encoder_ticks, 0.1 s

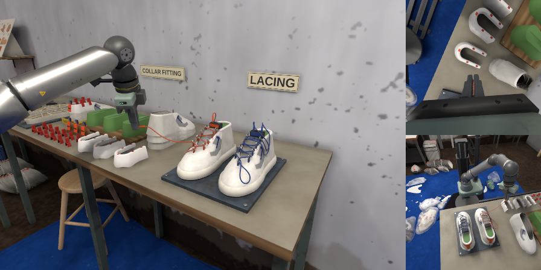R joints -71 48 -102 74 61 99 44, 543 221 134, 22 13 -97, 80 54 26, 3. Torso joints 245. Base. Camera 69 -349 374, 77 52 -36, 56 -83 0
1243,2593,887,2888,2742,3172,2548,3,245,0,0,2048

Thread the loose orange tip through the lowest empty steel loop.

1277,2617,931,2911,2671,3158,2367,0,245,0,0,2048
